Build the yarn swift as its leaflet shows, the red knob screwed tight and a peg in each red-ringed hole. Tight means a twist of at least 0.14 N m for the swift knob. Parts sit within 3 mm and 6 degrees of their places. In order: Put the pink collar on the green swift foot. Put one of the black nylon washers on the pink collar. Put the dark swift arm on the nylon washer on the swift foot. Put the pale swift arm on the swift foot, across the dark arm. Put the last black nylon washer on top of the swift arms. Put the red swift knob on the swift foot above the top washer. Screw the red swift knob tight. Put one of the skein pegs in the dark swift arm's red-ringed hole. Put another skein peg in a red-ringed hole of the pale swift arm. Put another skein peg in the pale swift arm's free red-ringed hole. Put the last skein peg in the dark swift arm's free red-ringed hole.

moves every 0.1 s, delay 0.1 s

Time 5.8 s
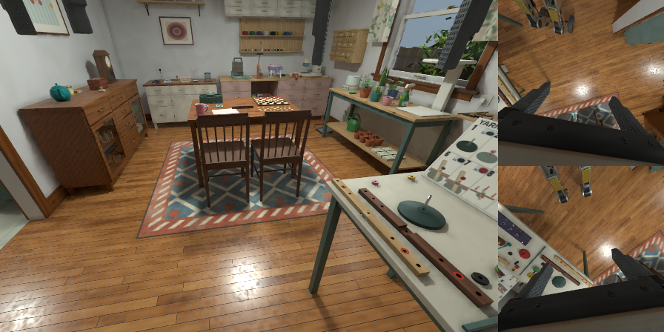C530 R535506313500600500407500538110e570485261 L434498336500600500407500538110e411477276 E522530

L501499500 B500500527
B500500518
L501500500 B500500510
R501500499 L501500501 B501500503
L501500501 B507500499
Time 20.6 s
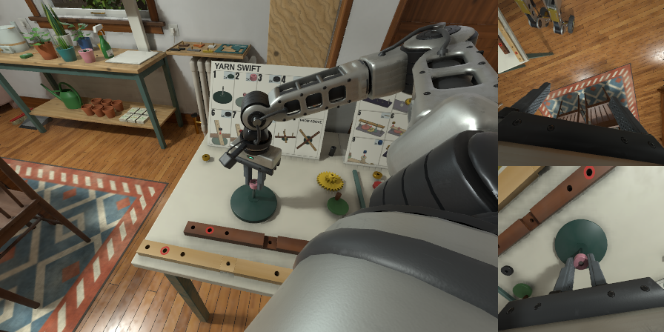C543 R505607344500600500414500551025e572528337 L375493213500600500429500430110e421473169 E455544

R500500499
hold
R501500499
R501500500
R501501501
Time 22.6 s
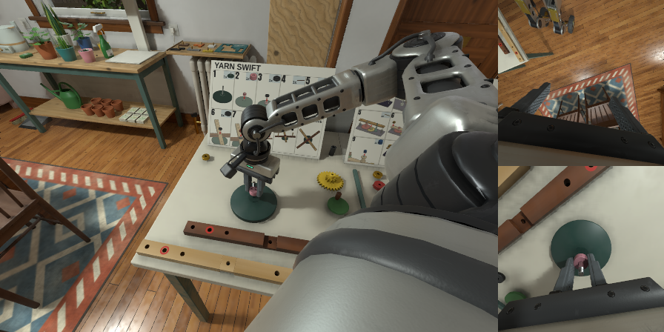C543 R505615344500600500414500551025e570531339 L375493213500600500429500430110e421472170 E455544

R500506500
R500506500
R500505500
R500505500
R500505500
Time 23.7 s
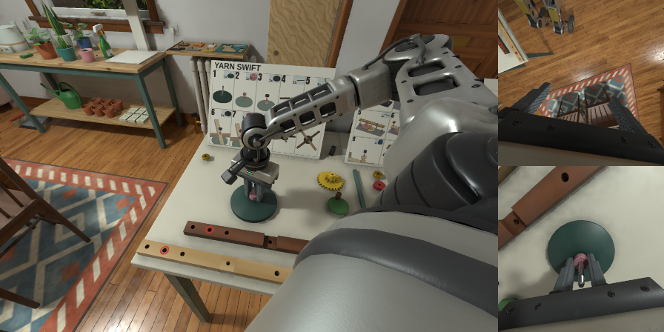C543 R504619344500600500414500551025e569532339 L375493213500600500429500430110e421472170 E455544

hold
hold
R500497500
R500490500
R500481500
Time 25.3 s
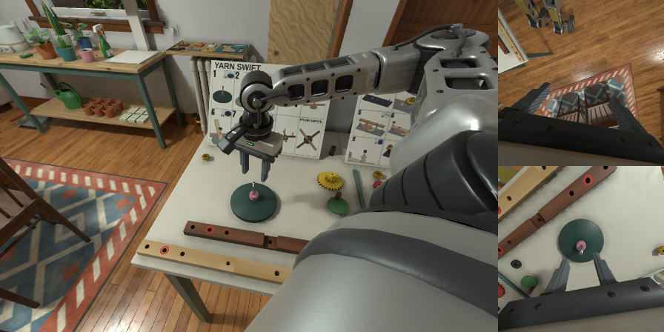C543 R505598344500600500414500551044e575529336 L375493213500600500429500430110e421472170 E455544

B500500479
R501500500 L500500501 B500500467
B500500456
R501500500 B500500447
L500500501 B500500440
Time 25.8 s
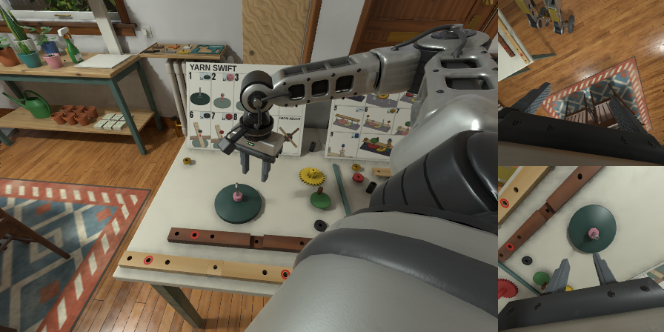C543 R505598343500600500414500551044e573529337 L375493213500600500429500430110e422472168 E455544

B500500433
B500500427
R501500500 B500500424
B500500422
B500500422
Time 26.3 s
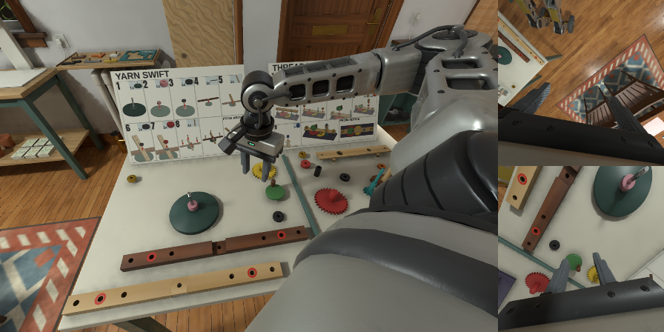C543 R505598343500600500414500551044e572529338 L375493214500600500429500430110e423472167 E455544

L500500501 B500500423
B500500427
B500500432
L500500499 B500500438
B500500446
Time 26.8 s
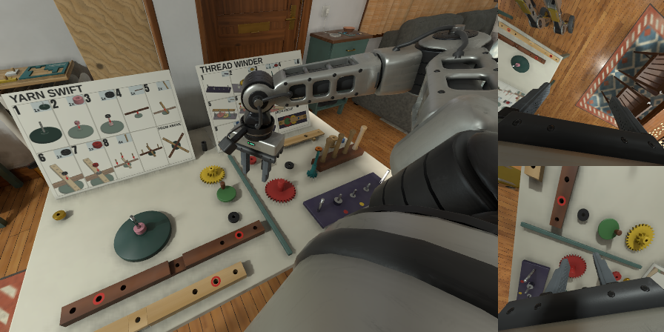C543 R505598343500600500414500551044e576529336 L375493214500600500429500430110e421472170 E455544

R499500500 L500500499 B500500455
L500500499 B500500465
B500500475
L500500499 B500500487
R499500500 L500500498
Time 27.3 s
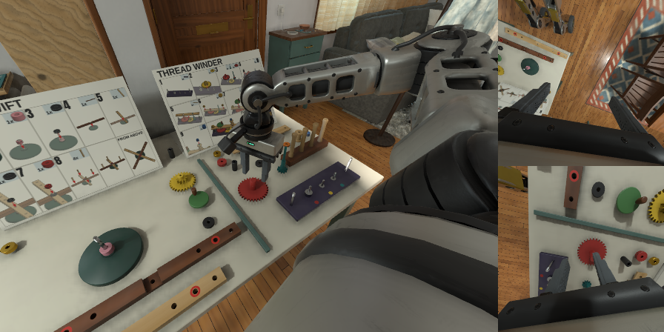C543 R505598343500600500414500551044e575529336 L375493213500600500429500430110e421472170 E455544

hold
hold
hold
hold
R501500508
R502500517500501500504
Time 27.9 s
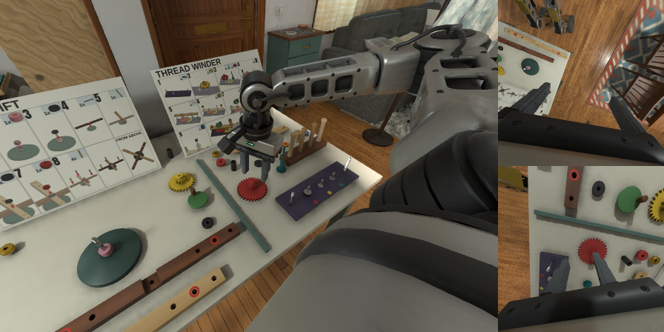C543 R505598344500600500414500551044e575529336 L375493213500600500429500430110e421472170 E455544

R504500528500502500500
R505500537500503500500
R505500543500504500500
R505501547500504500500
R506504549500504500500
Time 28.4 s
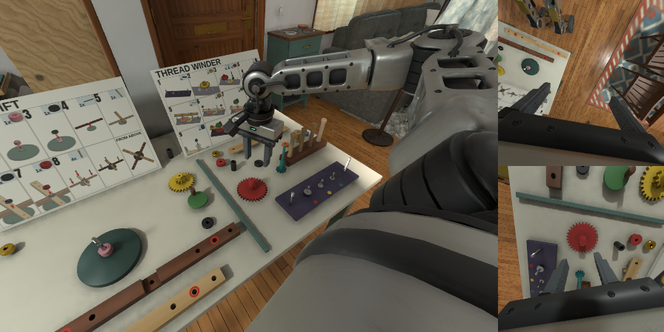C543 R507598362500600500417500556048e572528337 L375493213500600500429500430110e421472170 E455544

R506508548501504500500
R505516542501504500500
R504524533501503500500
R502526519501502500500e486503505
R501524507
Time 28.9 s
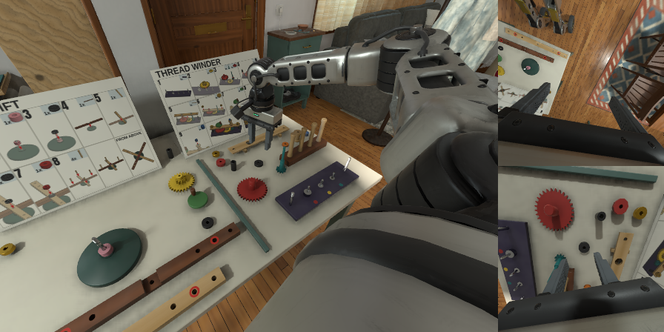C543 R510606384500600500421500561048e563530341 L375493213500600500429500430110e421472169 E455544

R500517502
R500512500
R500506500
R500504500
hold
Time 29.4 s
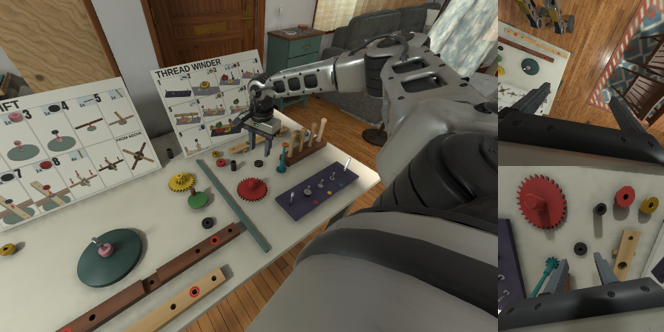C543 R510613385500600500421500561048e562532342 L375493213500600500429500430110e421472169 E455544

hold
hold
R500507499
R499514498
R499521498
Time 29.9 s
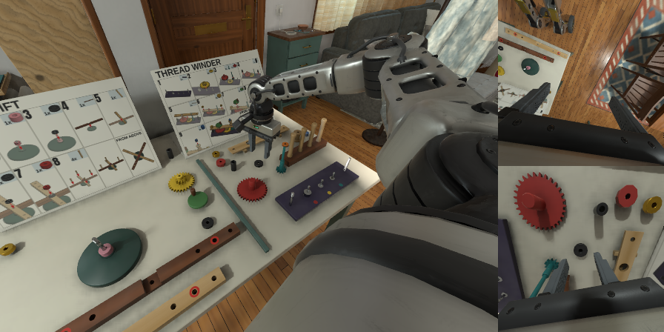C543 R510616385500600500421500561048e561532342 L375493213500600500429500430110e421472170 E455544

R499523498
R500521499
R500515500
R500508500
hold
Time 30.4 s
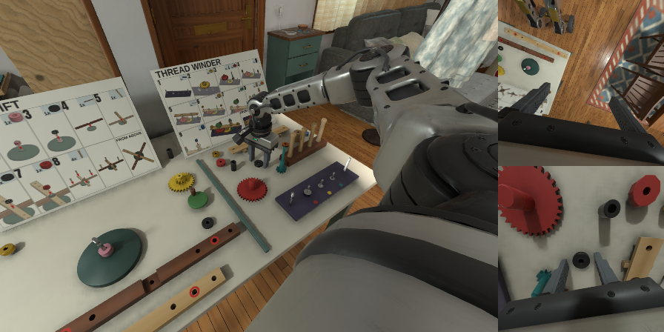C543 R510626384500600500421500561048e558536343 L375493213500600500429500430110e421472169 E455544

hold
R500500500500500500460
R500500500500500500460
R500500500500500500469
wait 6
R500490500
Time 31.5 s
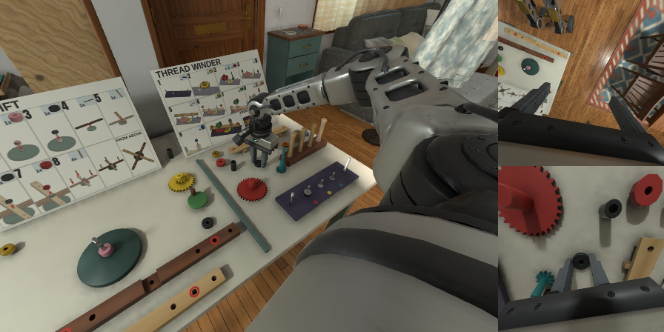C543 R510626384500600500421500561030e558536343 L375493213500600500429500430110e421472169 E455544

R500479500
R500466500499501500500
R498457498
R490454491500502500500e507482497
R481457483500502500500e502484499
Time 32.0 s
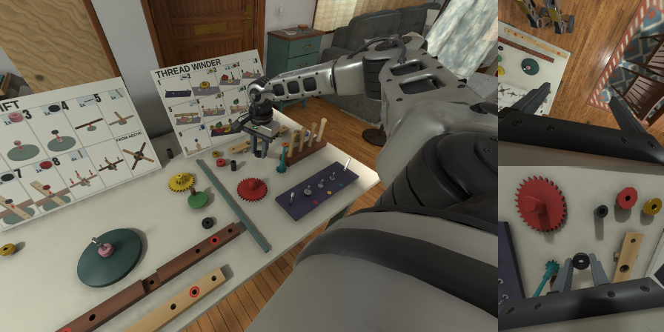C543 R509610384500600500422500562030e563530342 L375493213500600500429500430110e421473169 E455544

R471467474500503499500e495490501
R464479468499503500500e486492504
R460489465499503500500e480491505
R458495463500503500500
R458498463500504500500
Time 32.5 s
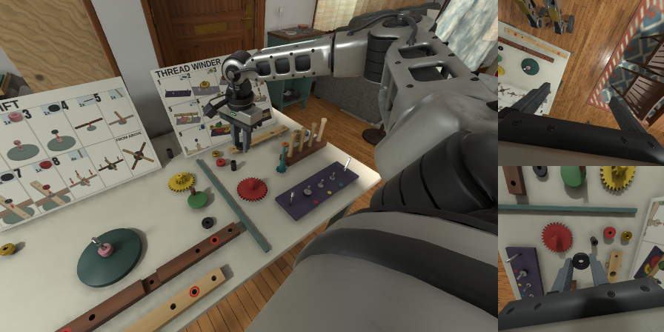C543 R493596370500600500425500566030e558525343 L375493213500600500429500430110e421472170 E455544

R458499463499504500500
R458499463499504501500
R458499463500503501500
R459499463500504500500e460495500
R459499463500504500500e457494497
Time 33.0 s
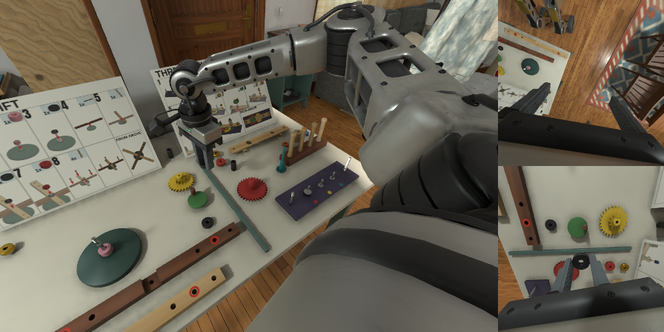C543 R468596348500600500430500572030e535522345 L375492213500600500429500430110e421472170 E455544

R458498463500504501500e456495494
R458498463500503501500
R458498463500503500500
R459499464500503500500
R458499463500503501500
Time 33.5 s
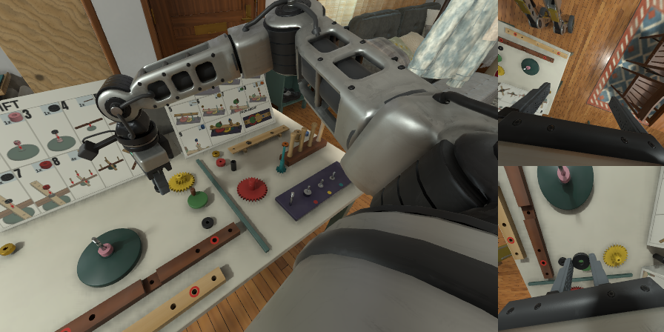C543 R447595330500600500435500576030e516521342 L375493213500600500429500430110e421472170 E455544

R458499463500503501500
R459500464500503500500
R461503465500503500500
R469508472e469506476
R478511481500501501500e479506482
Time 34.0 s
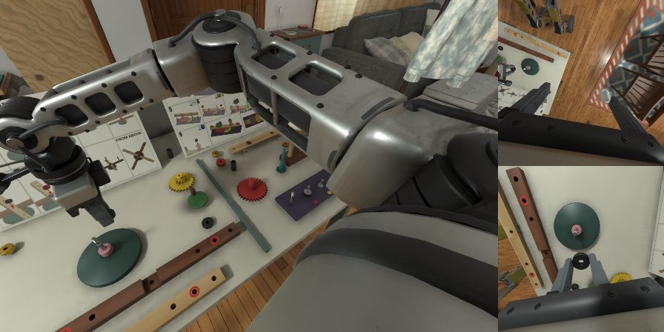C543 R425595310501600500439501580030e492524329 L375493213500600500429500430110e421472170 E455544

R489513491
R497512497
R500509500
R500505500
hold
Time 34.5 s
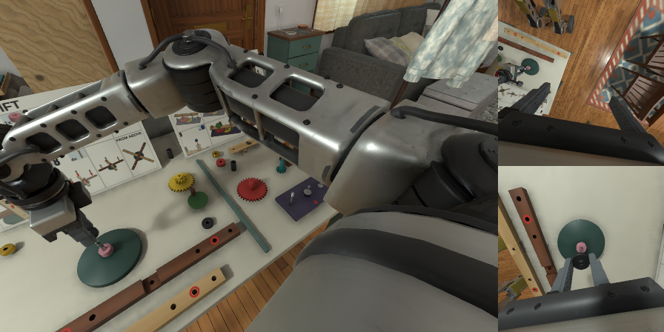C543 R419602305500600500440500580030e486528324 L375493213500600500429500430110e421472169 E455544

hold
R500500501
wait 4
R501501500
R501503500
R501504500
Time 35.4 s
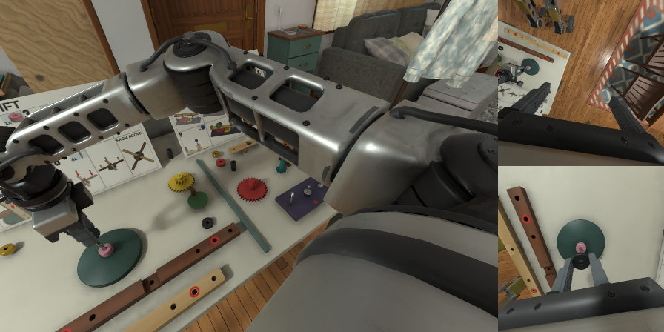C543 R419602305500600500440500580030e486528324 L375493213500600500429500430110e421473169 E455544

R500505500
R500505500
R500505500
R500505500
R501506500
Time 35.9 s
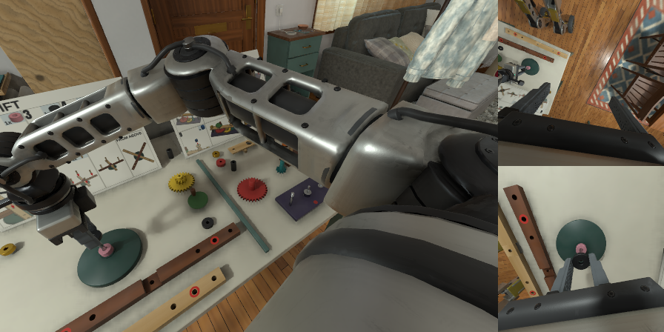C543 R419605305500600500440500580030e486529324 L375493213500600500429500430110e421473169 E455544

R500505500
R501505501
R501505501
hold
R500502502
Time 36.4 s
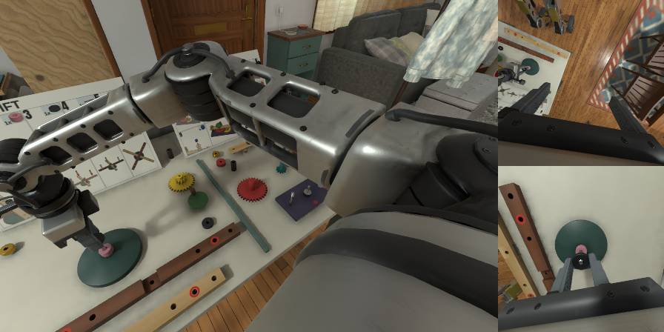C543 R419607305500600500440500580030e485531324 L375493213500600500429500430110e421473169 E455544

R500501501
R500501500
hold
R501501499
R502501500
R502501501
